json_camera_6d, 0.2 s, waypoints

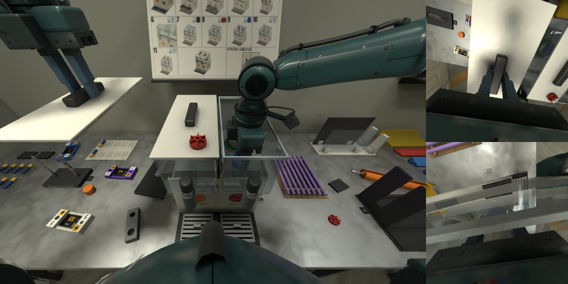R 78 44 389, 1 75 66, 0 66 -75, 48. L -257 -103 283, 1 75 66, 100 -1 -1, 21. Base. Head 0 41. Camera 533, 0 -75 -66
{"right": {"position": [0.078, 0.044, 0.389], "rotation": [1.000, -0.005, -0.002, 0.002, 0.663, -0.749], "gripper": 0.048}, "left": {"position": [-0.257, -0.103, 0.283], "rotation": [-0.003, -0.661, 0.751, 1.000, -0.012, -0.007], "gripper": 0.021}, "base": [0.000, 0.000, 0.000], "head": [-0.002, 0.721]}

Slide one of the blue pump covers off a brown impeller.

{"right": {"position": [0.078, 0.044, 0.390], "rotation": [1.000, -0.005, -0.002, 0.002, 0.662, -0.749], "gripper": 0.060}, "left": {"position": [-0.257, -0.103, 0.283], "rotation": [-0.001, -0.660, 0.751, 1.000, -0.011, -0.008], "gripper": 0.000}, "base": [0.000, 0.000, 0.000], "head": [0.000, 0.720]}
